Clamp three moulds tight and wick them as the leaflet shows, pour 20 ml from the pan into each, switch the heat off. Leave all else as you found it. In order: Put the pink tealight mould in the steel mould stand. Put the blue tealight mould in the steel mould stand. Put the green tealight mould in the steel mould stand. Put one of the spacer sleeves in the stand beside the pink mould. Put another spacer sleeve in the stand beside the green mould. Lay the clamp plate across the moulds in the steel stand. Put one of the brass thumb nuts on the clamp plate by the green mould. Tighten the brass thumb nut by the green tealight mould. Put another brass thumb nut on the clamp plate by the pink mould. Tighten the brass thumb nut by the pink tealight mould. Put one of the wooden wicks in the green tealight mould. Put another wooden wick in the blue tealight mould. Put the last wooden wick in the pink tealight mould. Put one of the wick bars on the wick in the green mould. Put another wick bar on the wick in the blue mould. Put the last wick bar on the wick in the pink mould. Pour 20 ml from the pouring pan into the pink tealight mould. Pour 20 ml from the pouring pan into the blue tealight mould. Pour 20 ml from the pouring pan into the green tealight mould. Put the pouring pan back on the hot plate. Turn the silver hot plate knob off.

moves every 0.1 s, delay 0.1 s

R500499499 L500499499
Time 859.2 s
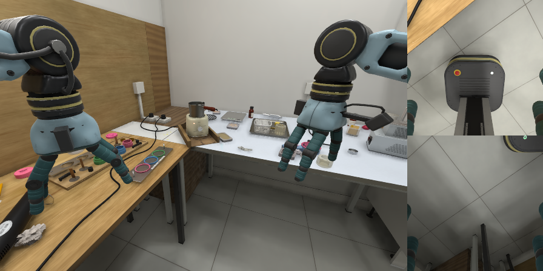C524 R559546332500600500415500447112t519434631i519566631m481566631r481434631e601515272 L448548316500600500585500553112t519566631i519434631m481434631r481566631e424509245 E468524

R500498499 L500498499
R500494499e500495501 L500495498e500495500
R500489498e500489500 L500489498e500490500
R499483498e500483500 L499483498e499483500
R499478498e500478500 L499477498e500478501
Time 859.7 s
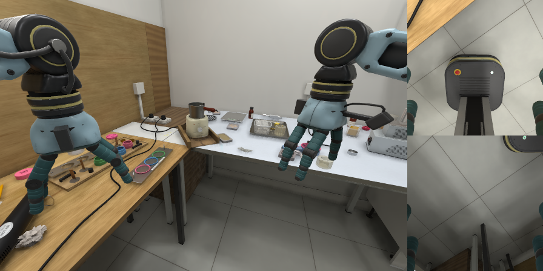C524 R559546332500600500415500447112t519434631i519566631m481566631r481434631e601515272 L448548315500600500585500553112t519566631i519434631m481434631r481566631e424510245 E468524

R499472499e499474501 L500472499e501475501
R500467499e499472501 L500468499e503473501
R500467499e499472501 L500468499e502473501
R500470498e499473501 L499470498e501473501
R500472498e500473501 L499472498e500474501
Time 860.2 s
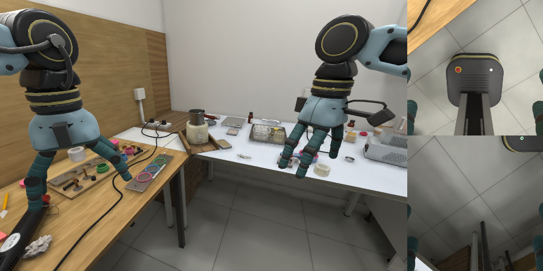C524 R559545332500600500415500447112t519434631i519566631m481566631r481434631e601514273 L448547315500600500585500553112t519566631i519434631m481434631r481566631e424509245 E468524

R500473498e500473500 L500473499e500474501
R500472499e500473501 L500473499e501473501
R499473499e500473501 L500474499e500473500
R499473499e500473501 L500473498e500473500
R499472498e500473500 L500472498e500473500
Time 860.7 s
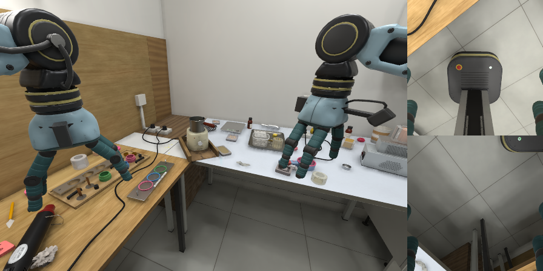C524 R559545332500600500415500447112t519434631i519566631m481566631r481434631e601515273 L448547316500600500585500553112t519566631i519434631m481434631r481566631e424510245 E468524

R500472498e500473500 L499471498e501473501
R500473498e500473500 L499473498e500474501
R500473499e500474501 L500474499e500474501
R500473499e500473501 L500474499e500474501
R499471499e500473501 L500472499e501473501
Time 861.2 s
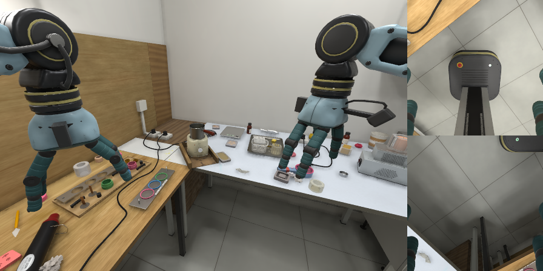C524 R559545332500600500415500447112t519434631i519566631m481566631r481434631e601515272 L448547316500600500585500553112t519566631i519434631m481434631r481566631e424510245 E468524

R500472498e500473500 L500472498e500473500
R500473498e500473500 L500472498e500473500
R500473498e500473500 L499472498e500473500
R499473498e500473501 L499473498e500473500
R499472499e500473501 L499473498e500474501
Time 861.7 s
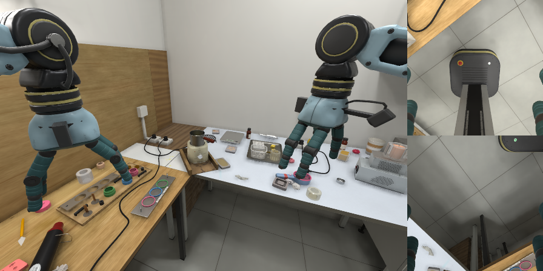C524 R559545332500600500415500447112t519434631i519566631m481566631r481434631e601514272 L448547315500600500585500553112t519566631i519434631m481434631r481566631e424509245 E468524

R499474499e500474501 L500475498e500474501
R500478498e501475500 L500479499e499475500
R500484498e501480499 L500484499e499479500
R500490498 L500490498e499487500
hold
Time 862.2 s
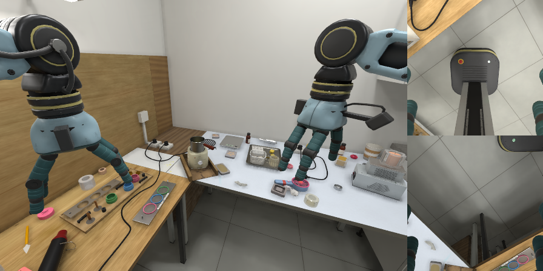C524 R559547332500600500415500447112t519434631i519566631m481566631r481434631e601515272 L448548316500600500585500553112t519566631i519434631m481434631r481566631e424510245 E468524

L499498498
hold
hold
hold
E503501
E519509
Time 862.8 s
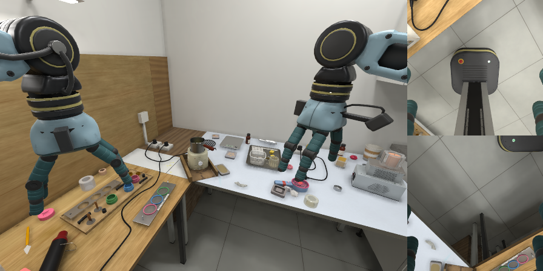C524 R559547332500600500415500447112t519434631i519566631m481566631r481434631e601515272 L448549315500600500585500553112t519566631i519434631m481434631r481566631e424509244 E468524

E547522
E581538
E610553
E630562
E637565
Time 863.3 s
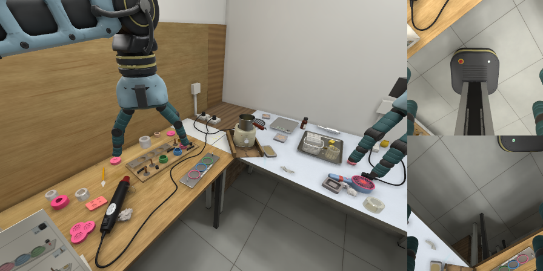C534 R591543306500600500402500481112t519434631i519566631m481566631r481434631e609512235 L482545330500600500598500519112t519566631i519434631m481434631r481566631e433506273 E488534

E630562
E610552
E579537
hold
hold
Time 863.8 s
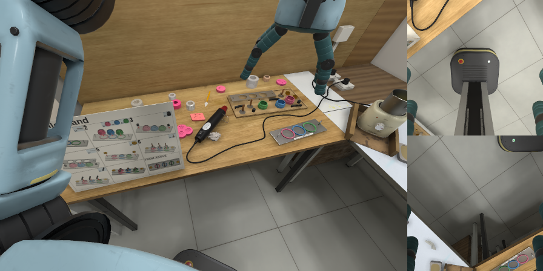C550 R617539244500600500409500541112t519434631i519566631m481566631r481434631e591507176 L542541327500600500591500459112t519566631i519434631m481434631r481566631e469501308 E524550

hold
hold
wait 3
B501500500
B505500498
B512500494
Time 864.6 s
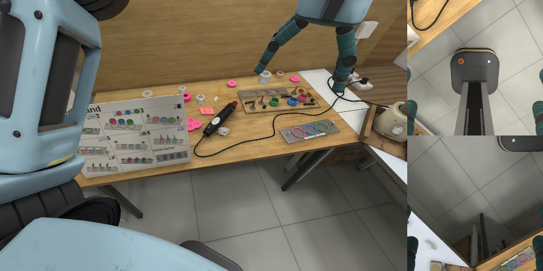C551 R617539240500600500410500544112t519434631i519566631m481566631r481434631e589507173 L545541326500600500590500456112t519566631i519434631m481434631r481566631e472501309 E526551

B520499491
B527499488
B533499485
B539498482
B544498480
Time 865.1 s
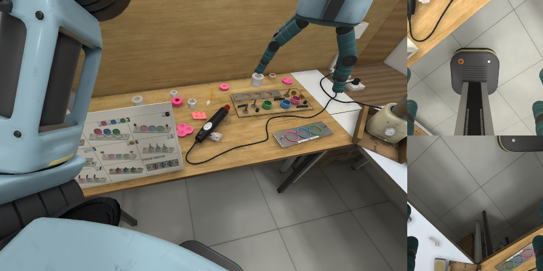C551 R617539240500600500410500544112t519434631i519566631m481566631r481434631e589507173 L545540326500600500590500456112t519566631i519434631m481434631r481566631e472501310 E526551

B549498478
B553497476
B556497474
B558497473
B560497472
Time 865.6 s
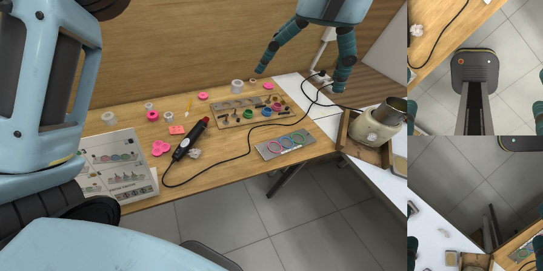C551 R617539240500600500410500544112t519434631i519566631m481566631r481434631e589507173 L545541326500600500590500456112t519566631i519434631m481434631r481566631e472501309 E526551

B560497472
B560497472
B559497473
B557497474
B555497475
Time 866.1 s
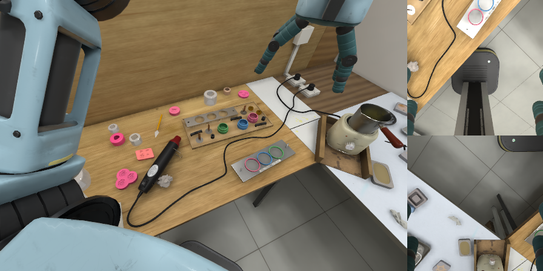C551 R617539240500600500410500544112t519434631i519566631m481566631r481434631e590507174 L545541325500600500590500456112t519566631i519434631m481434631r481566631e474501312 E526551

B551498477
B546498479
B541498481
B536499483
B530499486
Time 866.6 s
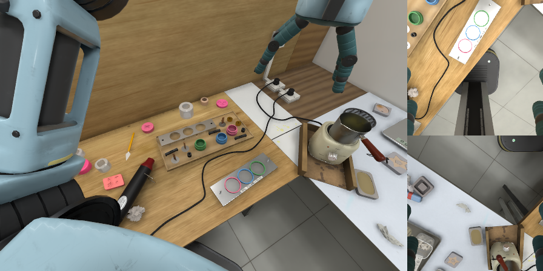C551 R617539240500600500410500544112t519434631i519566631m481566631r481434631e588507172 L545541325500600500590500456112t519566631i519434631m481434631r481566631e471501308 E526551

B523499490
B516499493
B509500496
hold
hold
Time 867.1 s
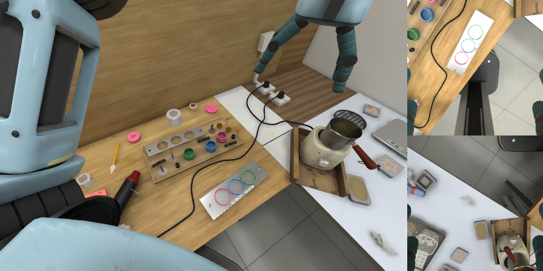C551 R617539239500600500410500544112t519434631i519566631m481566631r481434631e588507172 L545541325500600500590500456112t519566631i519434631m481434631r481566631e471501308 E526551

hold
hold
hold
hold
hold
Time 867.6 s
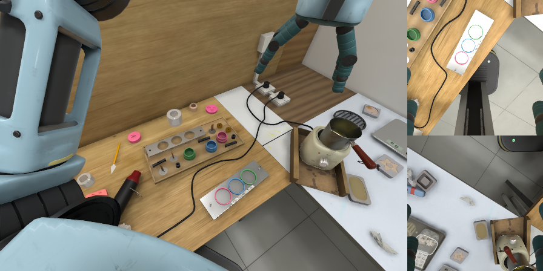C551 R617539240500600500410500544112t519434631i519566631m481566631r481434631e589507173 L545541326500600500590500456112t519566631i519434631m481434631r481566631e472501309 E526551

hold
hold
hold
hold
L498506504500502500500t500489500i500511500m500511500r500489500
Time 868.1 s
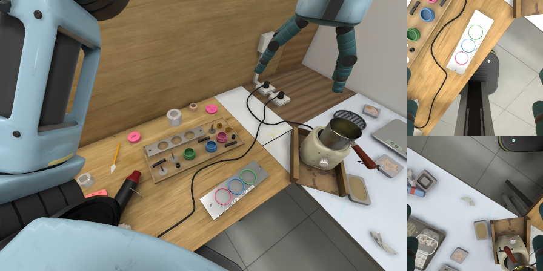C551 R617539240500600500410500544112t519434631i519566631m481566631r481434631e589507173 L545540326500600500590500456112t519566631i519434631m481434631r481566631e472501309 E526551

L497513509500505500500t500488500i500512500m500512500r500488500
L496526519500510500500t500489500i500511500m500511500r500489500
L495537528500515500500t500489499i500511499m500511499r500489499
L494549537500519499500t500497501i500504501m500504501r500496501
L493557542500522499500t500487501i500520501m500520501r500480501
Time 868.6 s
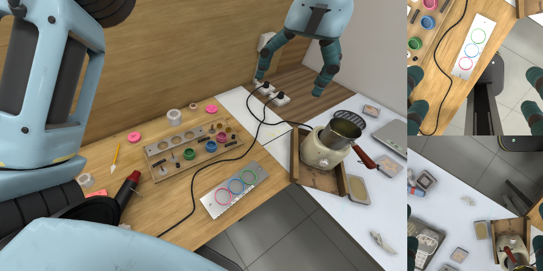C551 R617539240500600500410500544112t519434631i519566631m481566631r481434631e589507173 L545548331499600500585500447089t519552631i519447631m481447631r481553631e471505313 E526551

L493561545500524499500t500498500i500503500m500503500r500497500e498530524
L492562546501525500500t500486499i500519499m500519499r500480499e501532521
L492562546501525499500t500502499i500497499m500498499r500502499e503534520
L492563546501524499500i500495499m500495499r500505499e506536518
L493563547501524499500m500491499
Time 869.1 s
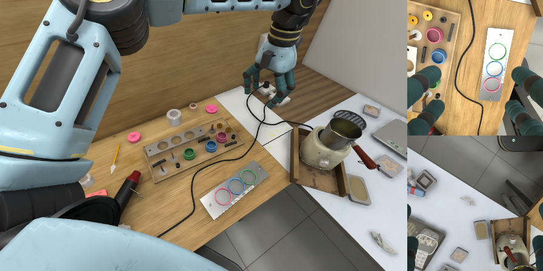C551 R617539240500600500410500544112t519434631i519566631m481566631r481434631e589507173 L542574350500600499562500421061t519540631i519463632m481463632r481537632e471518323 E526551

L493563546501524499500
L494558543501523499500
L494551538501520499500r500501500
L495539529502516499500
L496527520502511500500
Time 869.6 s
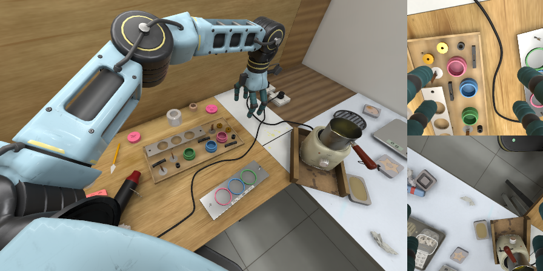C551 R617539240500600500410500544112t519434631i519566631m481566631r481434631e589507172 L540599369500600498531499405076t519546631i519454631m481454631r481546631e476535328 E526551

L497515511
hold
hold
hold
hold
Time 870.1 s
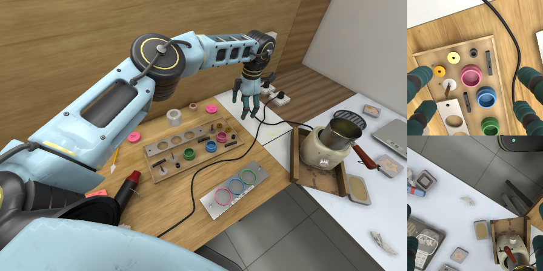C551 R617539240500600500410500544112t519434631i519566631m481566631r481434631e589507172 L539607375500600500522500402076t519546631i519454631m481454631r481546631e479542328 E526551

hold
hold
L498498499
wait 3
L495505498500498499500t500494500i500506500m500506500r500494500
L492511498500495499500t500488500i500512500m500512500r500488500
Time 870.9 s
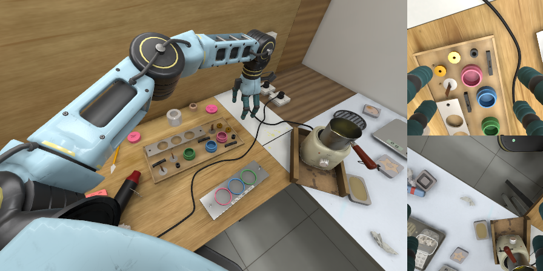C551 R617539240500600500410500544112t519434631i519566631m481566631r481434631e589507173 L539606375500600500522500402076t519546631i519454631m481454631r481546631e479541328 E526551

L485522498500490500500t500488500i500512500m500513500r500488500
L480533497500486500500t500489500i500512500m500512500r500488500
L473544496499481500500t500496500i500506500m500506500r500494500
L469552496499478500500t500487497i500520496m500520496r500480496
L469551496499478500500t500495499i500507499m500507499r500493499
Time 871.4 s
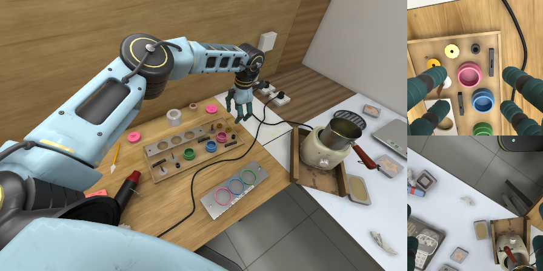C551 R617539240500600500410500544112t519434631i519566631m481566631r481434631e589507173 L534617374500600500537500407047t519531631i519468631m481468631r481532631e472543331 E526551

L473545496500480500500t500486497i500520495m500520495r500480495
L479534496500485500500t500504502i500494502m500493502r500506502
L485524497500489500500i500492502r500508502
L491513498
hold
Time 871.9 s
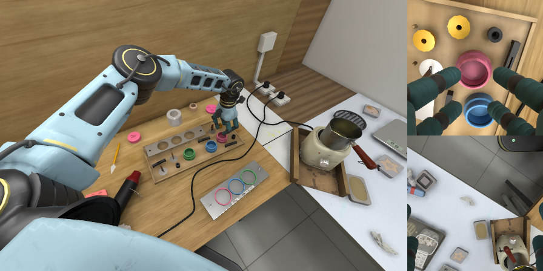C551 R617539240500600500410500544112t519434631i519566631m481566631r481434631e589507172 L523635373500600500560500420032t519526631i519477630m481477630r481523631e465549333 E526551

hold
hold
L499506500
L500513500
L500522500
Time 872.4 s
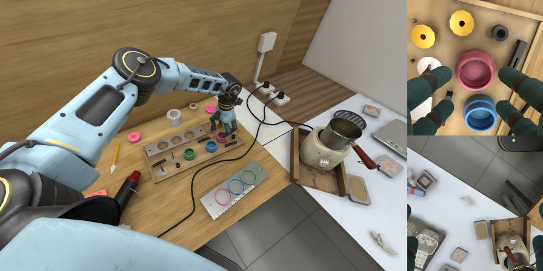C551 R617539240500600500410500544112t519434631i519566631m481566631r481434631e589507173 L523639373500600499562500422041t519528632i519471631m481471631r481529631e466551333 E526551

L500525500
L499522499
L499514499
L499507499
hold
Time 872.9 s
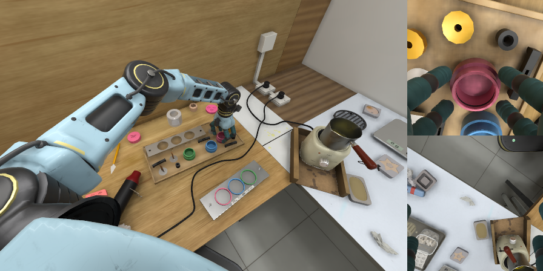C551 R617539240500600500410500544112t519434631i519566631m481566631r481434631e589507172 L523646373500600499562500422041t519528632i519471631m481471631r481529631e468556333 E526551

hold
hold
Lt500494500i500505500m500505500r500494500
hold
Lt500494500i500505500m500506500
Lt500494500i500505500m500506500r500494500
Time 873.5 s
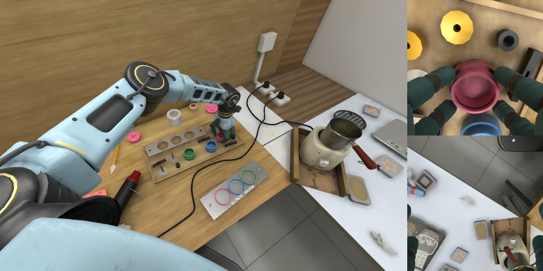C551 R617539240500600500410500544112t519434631i519566631m481566631r481434631e589507172 L523647373500600500562500422032t519524632i519475631m481475631r481524631e468556333 E526551

Lt500494500i500505500m500506500r500494500
Lt500499500i500502500m500501500r500494500
Lt500496499i500504499m500504499r500497499
Lt500493497i500509497m500510497r500492497
Lt500490496i500514495m500515495r500488495
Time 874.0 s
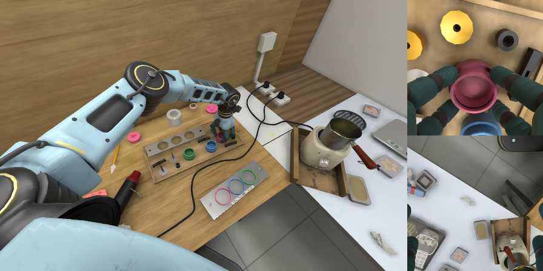C551 R617539240500600500410500544112t519434631i519566631m481566631r481434631e589507173 L523647373500600500562500422028t519521632i519477632m481477632r481521632e468556333 E526551

Lt500490496i500515495m500515495r500487495
Lt500491497
hold
L499499500
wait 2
L499497499
L499494499
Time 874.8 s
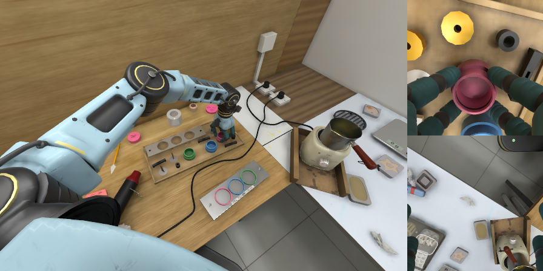C551 R617539240500600500410500544112t519434631i519566631m481566631r481434631e589507172 L523647373500600500562500422023t519518630i519479631m481480631r481518630e468556332 E526551

L499485499
L499475497
L498464490500498500500
L497458479500496500500
L496458462500493500500
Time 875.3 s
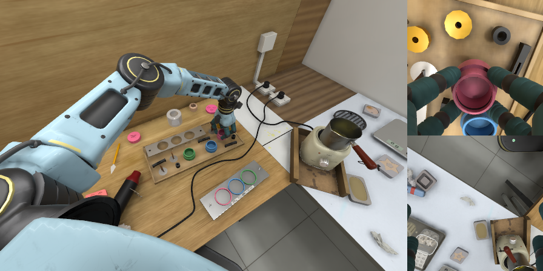C551 R617539240500600500410500544112t519434631i519566631m481566631r481434631e589507172 L523638371500600500563500422022t519518630i519480631m481480631r481518630e463548334 E526551

L496462448500490500500e472465500
L495470436499487500500e474469498
L495479428499486500500e481475497
L495489423499485500500e490478496
L495498421499485501500
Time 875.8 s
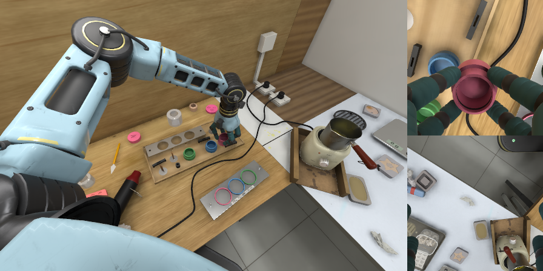C551 R617539240500600500410500544112t519434631i519566631m481566631r481434631e589507173 L522625350501600501573500432022t519518630i519480631m481480631r481518630e454536334 E526551

L495507421498485501500
L495514424498485500500
L495522432498486500500
L495529442499489500500
L496532458499492500500e528511498
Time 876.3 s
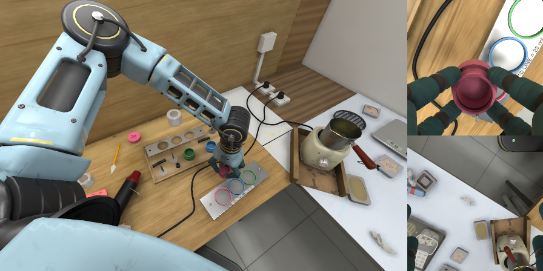C551 R617539240500600500410500544112t519434631i519566631m481566631r481434631e589507173 L520628319500600501586500449022t519518630i519480631m481480631r481518630e457531332 E526551

L497530472499495500500
L498524486
L498517493
hold
hold
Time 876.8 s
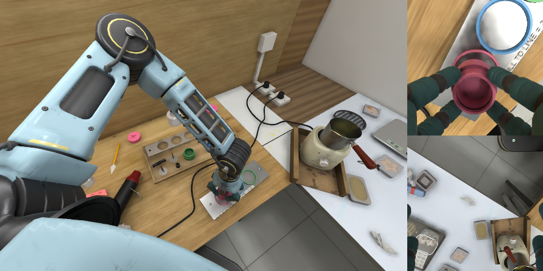C551 R617539240500600500410500544112t519434631i519566631m481566631r481434631e589507173 L519640307500600500590500456022t519518630i519480631m481480631r481518630e466536332 E526551

hold
hold
L500502500
L500504500e498508502
L500506500e497513503
L499507500e497515503
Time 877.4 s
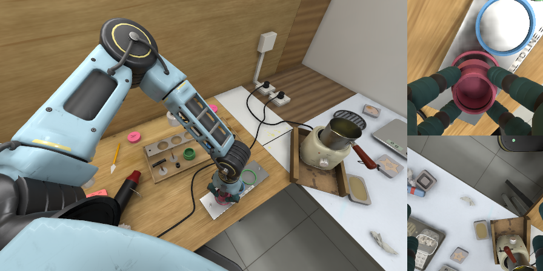C551 R617539240500600500410500544112t519434631i519566631m481566631r481434631e589507173 L519642307500600500590500456022t519518630i519480631m481480631r481518630e466537332 E526551

L499509500e500513502
L499509499e501509501
L499508499e503507500
L499506499e502505500
L499504500
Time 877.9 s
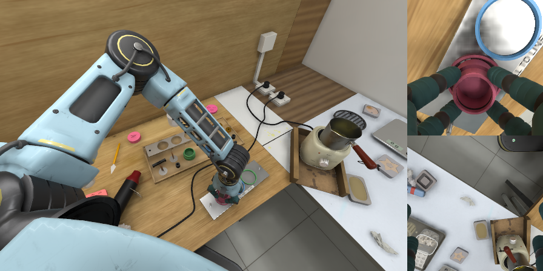C551 R617539240500600500410500544112t519434631i519566631m481566631r481434631e589507173 L519645307500600500590500456022t519518630i519480631m481480631r481518630e466542333 E526551

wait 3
Lt500495499i500509497m500510497r500492498
Lt500498499i500503499m500503499r500497499
Lt500501500i500499500m500499500r500501500
Lt500503500i500497500m500497500r500503500
Lt500505500i500495500m500495500r500505500
Lt500509500i500491500m500491500r500509500
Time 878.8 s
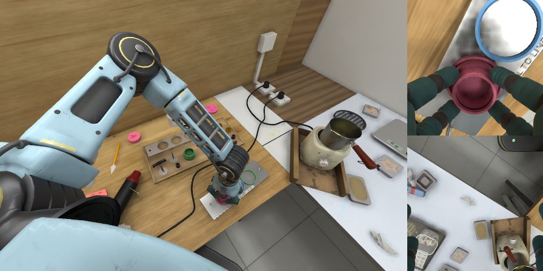C551 R617539240500600500410500544112t519434631i519566631m481566631r481434631e589507173 L520646307500600500590500456028t519521631i519477631m481477631r481521631e466543333 E526551

Li500493500
Li500497500m500496500r500505500
hold
L499498499
L499495500
L498487501
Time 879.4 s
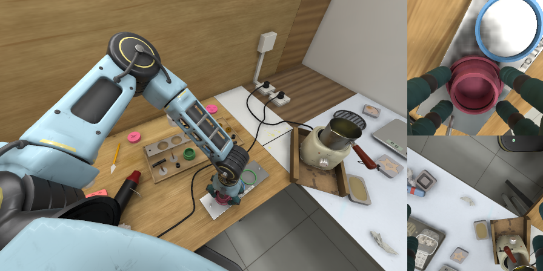C551 R617539240500600500410500544112t519434631i519566631m481566631r481434631e589507173 L520646307500600500590500456042t519529631i519471631m481470631r481529631e466543333 E526551

L497479505
L496471514
L495466525
L492467540
L489470553
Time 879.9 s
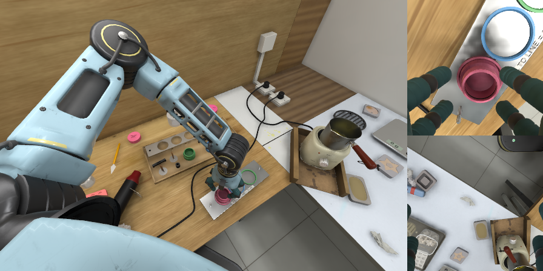C551 R617539240500600500410500544112t519434631i519566631m481566631r481434631e589507173 L519637311500600500590500456042t519529631i519471631m481470631r481529631e460537333 E526551

L488479562
L487487567
L487499569e479513502
L487509569e486521503
L487517563
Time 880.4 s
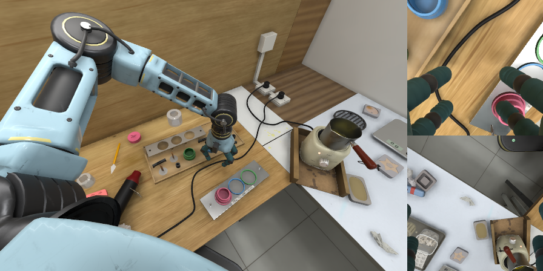C551 R617539240500600500410500544112t519434631i519566631m481566631r481434631e589507173 L515629337500600499590499456042t519529631i519471631m481470631r481529631e447536334 E526551

L488520554
L491517540
L494513528
L497508515
hold
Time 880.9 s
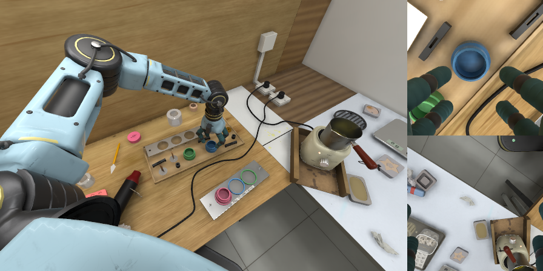C551 R617538240500600500410500544112t519434631i519566631m481566631r481434631e589507172 L511635358500600499590500456042t519529631i519471631m481470631r481529631e447545335 E526551

hold
hold
hold
L499506500
L499513500
L499521500
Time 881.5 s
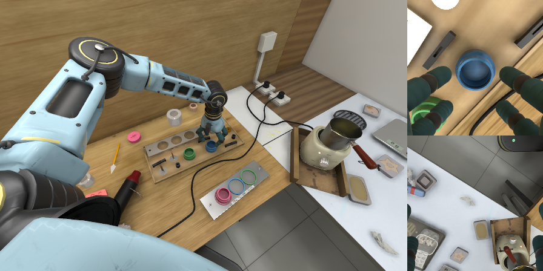C551 R617538240500600500410500544112t519434631i519566631m481566631r481434631e589507173 L510637360500600500590500456042t519529631i519471631m481470631r481529631e448546335 E526551

L500525499
L500522499
L499515499
L499507499
hold
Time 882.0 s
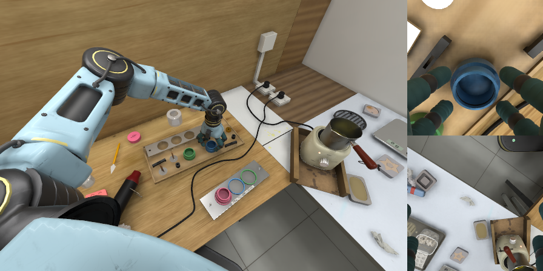C551 R617538240500600500410500544112t519434631i519566631m481566631r481434631e589507173 L510646360500600500590500456042t519529631i519471631m481470631r481529631e450551335 E526551

hold
hold
Lt500496500i500504500m500505500r500496500
hold
Lt500496500i500504500r500496500
Lt500496500i500504500m500505500r500496500
